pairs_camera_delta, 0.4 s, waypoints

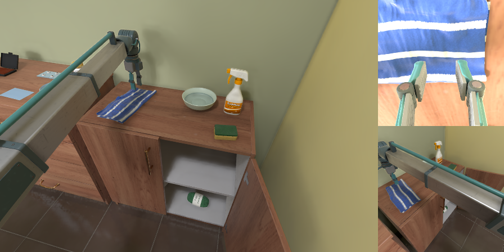R -276 -217 980, -3 76 65, 42 -58 70, 38. Base. Camera 1360, 3 -76 -65

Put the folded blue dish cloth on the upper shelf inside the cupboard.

position x=+3 y=-26 z=+23 rotation rx=+0.2 ry=+0.0 rz=+0.0 grip=-1 | base forward=+0 left=+0 turn_left=+0.0
